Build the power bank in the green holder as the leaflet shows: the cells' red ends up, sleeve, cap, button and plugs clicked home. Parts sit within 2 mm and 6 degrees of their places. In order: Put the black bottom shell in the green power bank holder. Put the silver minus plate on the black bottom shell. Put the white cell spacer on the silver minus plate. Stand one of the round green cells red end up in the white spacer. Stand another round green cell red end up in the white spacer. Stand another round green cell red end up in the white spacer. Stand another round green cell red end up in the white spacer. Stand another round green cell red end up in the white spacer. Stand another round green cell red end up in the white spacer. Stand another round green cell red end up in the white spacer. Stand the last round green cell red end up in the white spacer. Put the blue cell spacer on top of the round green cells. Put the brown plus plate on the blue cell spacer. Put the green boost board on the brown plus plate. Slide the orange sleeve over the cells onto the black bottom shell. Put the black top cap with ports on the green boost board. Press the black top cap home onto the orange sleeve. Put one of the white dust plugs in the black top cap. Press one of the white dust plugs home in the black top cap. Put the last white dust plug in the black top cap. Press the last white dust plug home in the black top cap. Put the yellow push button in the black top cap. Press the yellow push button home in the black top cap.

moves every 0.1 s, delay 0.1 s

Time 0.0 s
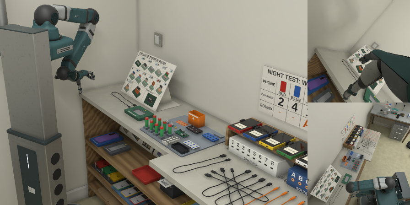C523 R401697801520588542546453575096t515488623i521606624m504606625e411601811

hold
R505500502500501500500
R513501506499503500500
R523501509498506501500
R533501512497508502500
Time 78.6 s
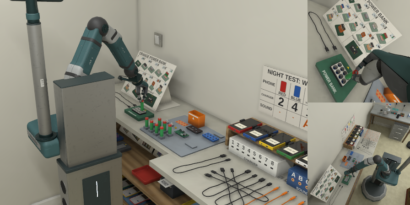C523 R483714787500600500559500581005t516533624i516560625m507545562e434595714

hold
hold
R503501501499501501500
R506502501
R507503500499501501500
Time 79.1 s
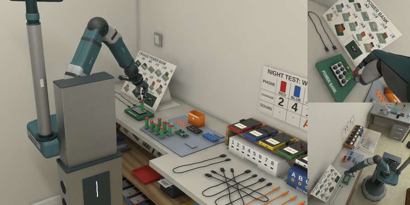C523 R483714787499600499560501580005t516533624i516560625m507545562e434596714

R505504500499501501500
R502505500
R500505500
hold
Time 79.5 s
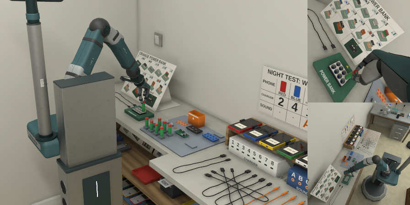C523 R485716787498600498561503580005t516533624i516560625m507545562e436597716

hold
hold
hold
R500505500
R500510500
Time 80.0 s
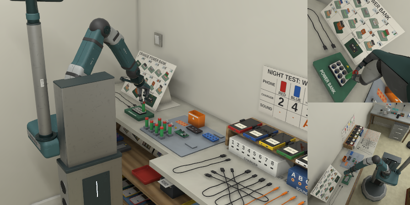C523 R485717787498600498560502580005t516533624i516560625m507545562e436597716

R500508500
hold
hold
hold
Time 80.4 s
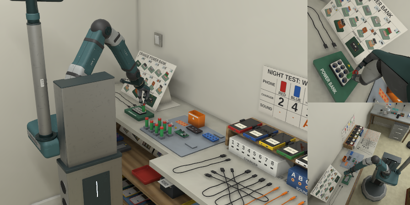C523 R485720787498600498560502580005t516533624i516560625m507545562e437599718

hold
Rt500506498i501494498
Rt500499500i500499500
Rt500498500i500502500
Rt500498500i500503500
hold
Ri500501500
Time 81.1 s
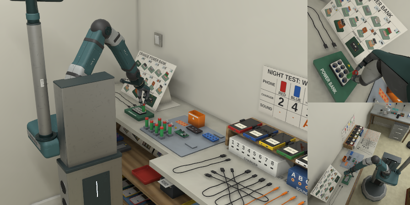C523 R485720787498600498560502580009t515530624i516563625m507545562e437599717

Ri500501500m500500502
Rt500499500m500499507
Rm500499505
Rm500499507
Rm500500505
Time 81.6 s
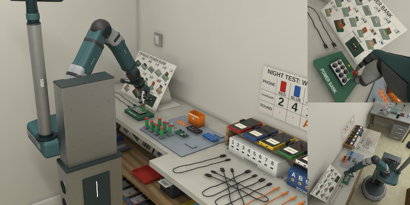C523 R485720787498600498560502580010t515529624i516565625m507544567e437599717

R500495500t500498500i500502500m500500505
R500486500
R502483491500501500500m499500502
R504487475500504500500
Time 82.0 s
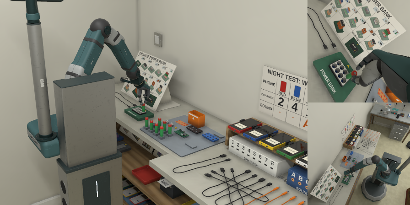C523 R485717787498600498560502580012t515528624i516566625m507543573e436597716

R506493461500506500500
R508497452500508500500
R509499448500509499500
R509499446500510499500
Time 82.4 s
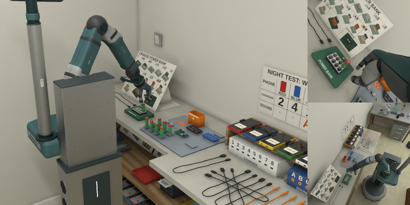C523 R487713772498600499567502574013t515527624i516567625m506543574e434592707

R509499445500511499500
R510500445500511499500
R509503453500510500500
R507509466499508500500
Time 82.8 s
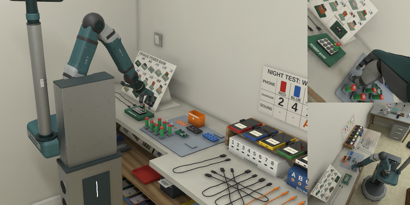C523 R490713750500600500578500563013t515527624i516567625m506543574e432588697

R505510479499504500500
hold
R502501496
hold
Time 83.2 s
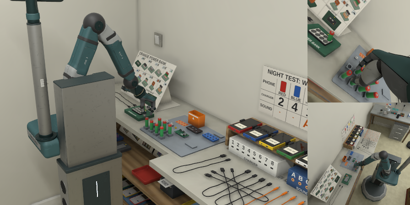C523 R492716740499600500582501557013t515527624i516567625m506543574e433588695

hold
R497506504501499500500
R493511508501498500500
R494514507500498500500
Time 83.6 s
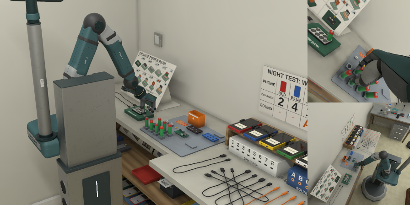C523 R492717741500600500582500557013t515527624i516567625m506543574e434588695

R498512503
R500507501
R500502500
hold
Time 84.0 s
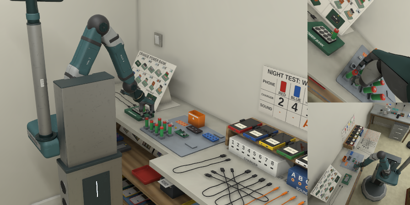C523 R490722742500600500581500559013t515527624i516567625m506543574e437590699

hold
Rt500504500i500496500
hold
Ri500495500
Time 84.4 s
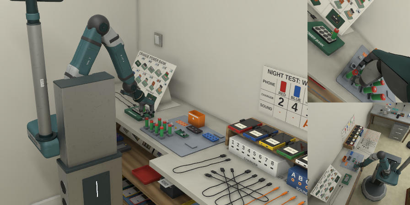C523 R490722742500600500581500559010t515529624i516565625m506543574e437590699

Rt500503500i500495500
Rt500503500i500495500
Rt500499500i500499499
Rt500504499i500495498m500500499
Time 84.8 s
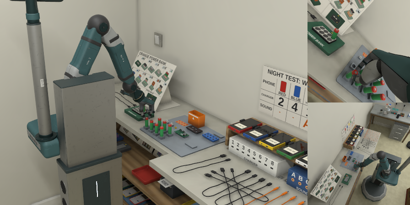C523 R490722742500600500581500559006t515531624i516561626m506543574e437590699

Rt501509497i501490496m500500497
Rt501513496i502488496
Rm500500497
Rm500500497
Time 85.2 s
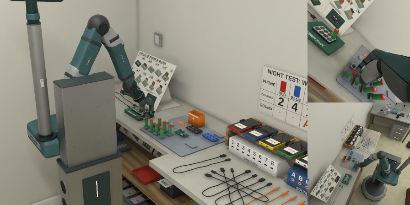C523 R490722742500600500581500559005t515532624i516559625m506544572e437590699

Rm500500497
Rm500500497
R500499500m500500497
R500492500
R500483502m500500497
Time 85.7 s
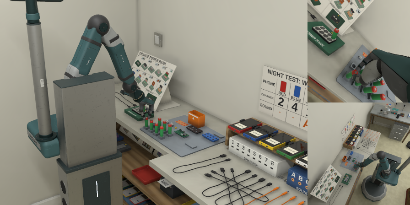C523 R490722742500600500581500559005t515532624i516560625m506544568e437590699

R498473507500498499500
R497466514500496500500m500500497
R495461521500495500500
R494458527500494500500
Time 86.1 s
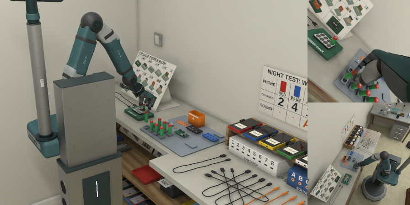C523 R490711745500600500579500561005t515532624i516560625m506544565e429586694

R492464536500492500500m500501499
R491473543500491500500
R490485549500490500500
R488494553500490500500
